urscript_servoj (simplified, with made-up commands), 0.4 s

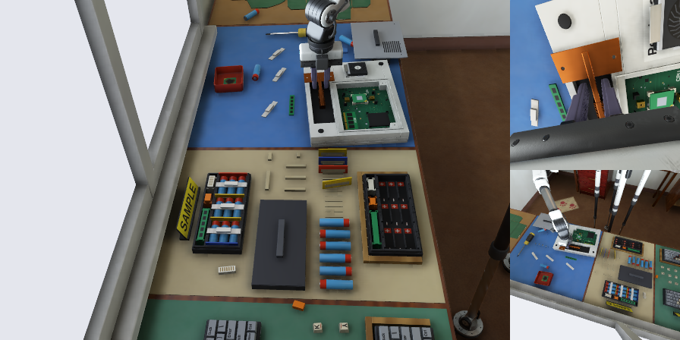R joints 11 97 -110 97 -88 71 -52, 680 288 804, 4 -3 -100, -70 -72 0, 21. Torso joints 638. Base. Camera -135 1232 1679, 56 -46 -69, -69 -72 -8
servoj([0.1988, 1.6894, -1.9132, 1.6895, -1.5286, 1.2432, -0.9011])
rq_move(206)
set_torso([0.638])
set_base([0.000, 0.000, 0.0000])

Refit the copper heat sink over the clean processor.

servoj([0.1971, 1.6900, -1.9138, 1.6881, -1.5276, 1.2455, -0.9011])
rq_move(250)
